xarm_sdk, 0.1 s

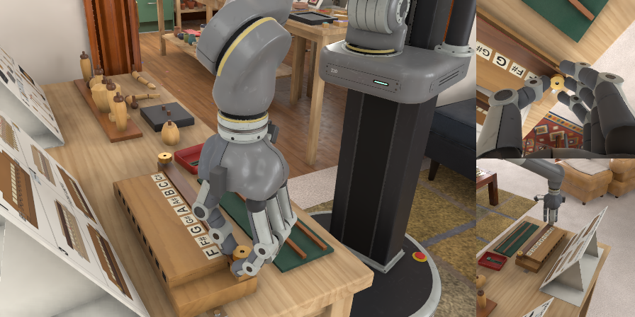R 745 199 78, 0 0 -100, -26 97 0, 21, tips 0 -21 174, 30 14 176, 0 24 178, -30 15 176. Camera 1087 528 476, -63 -62 -48, -71 71 1
arm.set_servo_cartesian([744.5, 199.1, 78.0, 179.8, -0.1, -164.9])
arm.set_gripper_position(118)
arm.move_thumb(0.0, -20.5, 174.5)
arm.move_index(30.3, 14.3, 175.8)
arm.move_middle(0.0, 23.9, 178.2)
arm.move_ring(-30.3, 14.9, 175.7)

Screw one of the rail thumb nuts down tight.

arm.set_servo_cartesian([744.4, 200.4, 79.0, 179.8, -0.2, -189.9])
arm.set_gripper_position(34)
arm.move_thumb(0.0, -11.2, 171.5)
arm.move_index(30.3, 13.2, 175.8)
arm.move_middle(0.0, 12.9, 175.1)
arm.move_ring(-30.3, 13.7, 175.7)
